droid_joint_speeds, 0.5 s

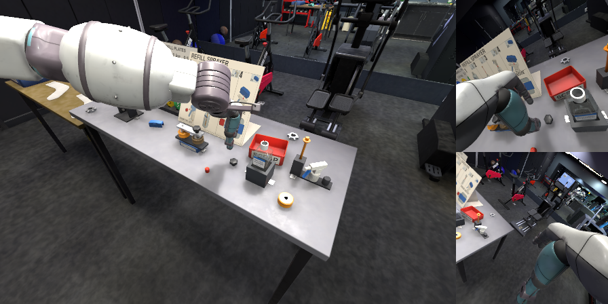R joints 80 106 -17 126 -79 79 -148, 479 -458 1271, 0 0 -100, 100 -1 0, 119, tips 21 -14 152, 30 130 154, 6 130 155. L joints 137 47 -115 119 57 -65 83, 724 141 973, 1 0 -100, -100 -2 -1, 24, tips 22 -27 153, 22 -89 155, 9 -54 93. Torso joints 415. Base. Head 15 42. Camera 224 22 1374, 72 19 -67, 26 -97 0

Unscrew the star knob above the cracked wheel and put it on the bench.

[-0.01, -0.01, 0.02, 0.00, 0.00, 0.01, 0.01, 0.00, 0.000, 0.000, 0.000, 0.000, 0.000, 0.000, 0.000, 0.000, 0.000, 0.05, 0.13, 0.03, -0.05, 0.15, 0.17, -0.42, 0.80, 0.000, 0.000, 0.000, 0.000, 0.000, 0.000, 0.000, 0.000, 0.000, 0.000, 0.000, 0.000, 0.000, 0.00, 0.00]
